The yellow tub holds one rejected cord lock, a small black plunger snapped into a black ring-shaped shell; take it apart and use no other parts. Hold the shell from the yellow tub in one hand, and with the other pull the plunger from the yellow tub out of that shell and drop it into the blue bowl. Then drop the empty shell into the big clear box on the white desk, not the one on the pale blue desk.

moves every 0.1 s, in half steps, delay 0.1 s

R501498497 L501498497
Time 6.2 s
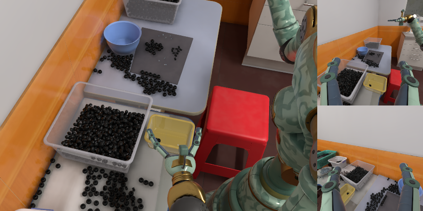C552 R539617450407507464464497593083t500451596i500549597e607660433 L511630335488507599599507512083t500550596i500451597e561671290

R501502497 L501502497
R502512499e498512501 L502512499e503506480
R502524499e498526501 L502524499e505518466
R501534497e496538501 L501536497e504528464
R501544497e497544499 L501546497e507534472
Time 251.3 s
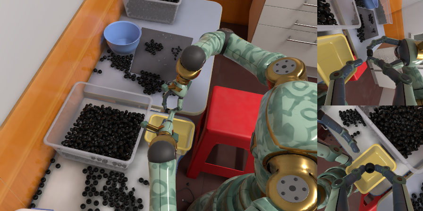C552 R510680386467587465434505575011t500489596i500510596e556668450 L509677377508540591541415533022t500517597i500484597e516666276

L505506511499492498500
L506510524499484498500
L507512527501486497500
L507510525501490497500
R502498499500498500500 L502508521499494498500
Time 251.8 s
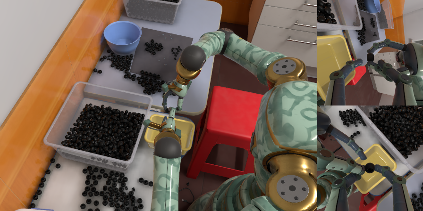C552 R510680386467587465434505575011t500489596i500510596e556668450 L510679382501540592537415537022t500517597i500484597e514668279

L503506516
hold
hold
L502498499
Lt500495500i500505500
hold
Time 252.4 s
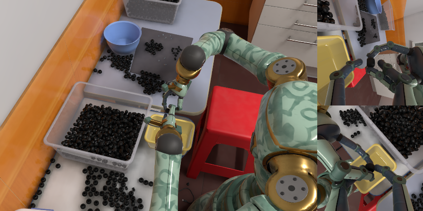C552 R510680386467587464433505574011t500489596i500510596e556668450 L510680385500540592536415538022t500517597i500484597e513670283

Lt500494500i500505500
Lt500494500i500505500
Lt500495500i500505500
Lt500499500i500505500
Lt500497499i500503499
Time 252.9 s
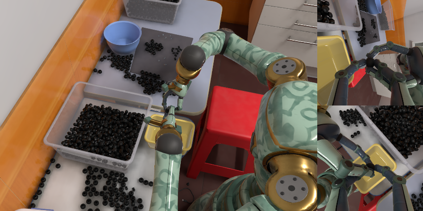C552 R510680386467588464433505574011t500489596i500510596e556668450 L510680385500540592536415538008t500510597i500490597e513670283

Lt500492497i500509496
Lt500489494i500513493
Lt500489495
Lt500489495i500513494
Lt500493498i500509497
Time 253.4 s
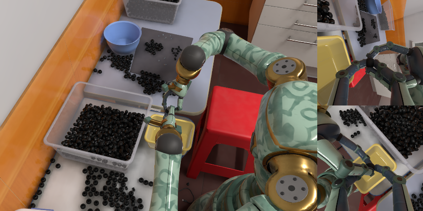C552 R510680386467587464433505574011t500489596i500510596e556668450 L510680385500540592536415538005t500508596i500492596e513670283

Lt500494498i500506498
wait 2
Rt500511496i500485494
Rt500499501i500497500
Rt500481504i500516504
Rt500470502i500533502
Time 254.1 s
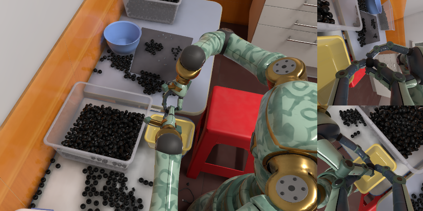C552 R510680386467587464433505574013t500487597i500511597e556668450 L510680385500540591536415538006t500508597i500491597e513670283

Rt500467499i500536499
Rt500478496i500526496
hold
Rt500496498
hold
